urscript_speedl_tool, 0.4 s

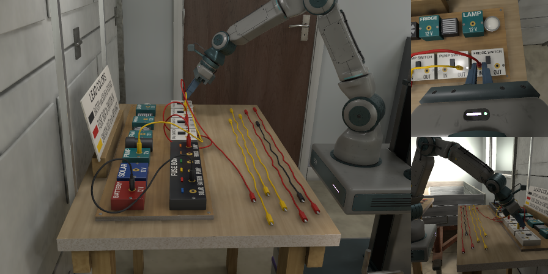R -53 400 1463, -56 82 -4, -8 0 100, 11. Base. Camera 1266, 1 36 93, 100 -3 0

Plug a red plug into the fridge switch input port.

speedl(in_tool([-0.022, -0.001, 0.033, 0.00, 0.00, 0.00]), a=5)
rq_move(255)
set_base([0.000, 0.000, 0.000])
